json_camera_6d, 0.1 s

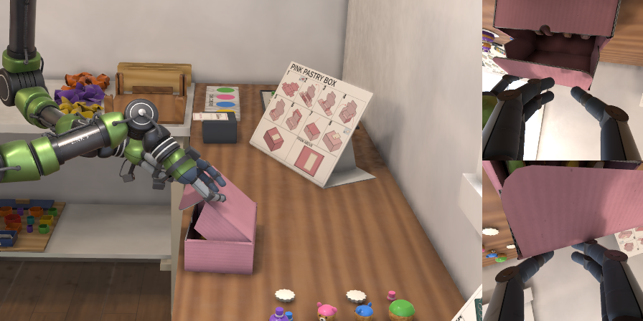R -51 67 1664, 67 50 55, -20 -59 78, 25, tips 0 -22 145, 12 20 147, -12 20 147. L -142 24 1770, 90 42 -15, 27 -26 93, 24, tips 0 21 145, 12 -20 147, -12 -20 147. Base. Camera 1690, 3 -93 -36
{"right": {"position": [-0.051, 0.067, 1.664], "rotation": [-0.716, 0.635, 0.290, -0.203, -0.587, 0.783], "gripper": 0.025, "thumb": [0.000, -0.022, 0.145], "index": [0.012, 0.020, 0.147], "middle": [-0.012, 0.020, 0.147]}, "left": {"position": [-0.142, 0.024, 1.770], "rotation": [-0.351, 0.871, 0.343, 0.273, -0.255, 0.928], "gripper": 0.024, "thumb": [0.000, 0.021, 0.145], "index": [0.012, -0.020, 0.147], "middle": [-0.012, -0.020, 0.147]}, "base": [0.000, 0.000, 0.000]}

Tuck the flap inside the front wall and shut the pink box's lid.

{"right": {"position": [-0.051, 0.067, 1.664], "rotation": [-0.716, 0.636, 0.289, -0.204, -0.586, 0.784], "gripper": 0.025, "thumb": [0.000, -0.022, 0.145], "index": [0.012, 0.021, 0.147], "middle": [-0.012, 0.020, 0.147]}, "left": {"position": [-0.125, 0.029, 1.764], "rotation": [-0.398, 0.848, 0.349, 0.310, -0.234, 0.921], "gripper": 0.024, "thumb": [0.000, 0.021, 0.146], "index": [0.012, -0.020, 0.147], "middle": [-0.012, -0.020, 0.147]}, "base": [0.000, 0.000, 0.000]}
